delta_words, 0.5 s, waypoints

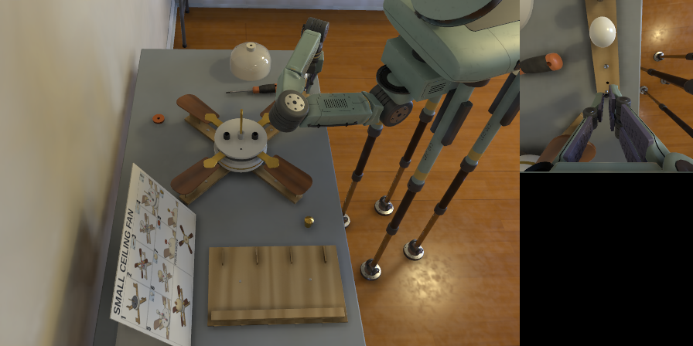R 226 1179 1309, -2 100 1, 100 2 -5, 8. Base. Camera 2042, 4 79 61, 100 -5 0

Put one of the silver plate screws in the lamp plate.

R left 51 up 84 near 106 tipaway 6 ccw 14 tipleft 11 close 7 B500500500
